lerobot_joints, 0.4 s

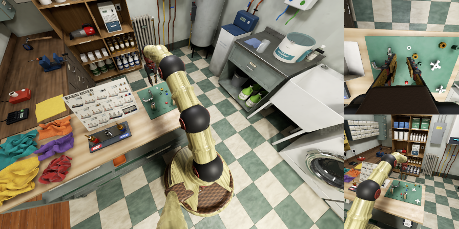R joints -2 47 15 53 1 66 -8, 805 32 121, -2 1 -100, 17 -99 -1, 32. Torso joints 245. Base. Camera 44 167 860, 46 -19 -87, -38 -93 0
{"j1.pos": -2.1, "j2.pos": 46.8, "j3.pos": 14.5, "j4.pos": 53.5, "j5.pos": 0.5, "j6.pos": 65.7, "j7.pos": -7.8, "grip.pos": 24, "t1.pos": 245.5, "forward.pos": 0.0, "left.pos": 0.0, "turn_left.pos": 0.0}

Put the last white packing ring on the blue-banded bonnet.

{"j1.pos": -0.2, "j2.pos": 51.6, "j3.pos": 12.5, "j4.pos": 48.4, "j5.pos": 0.1, "j6.pos": 67.3, "j7.pos": -9.5, "grip.pos": 24, "t1.pos": 245.5, "forward.pos": 0.1, "left.pos": 0.1, "turn_left.pos": 0.0}
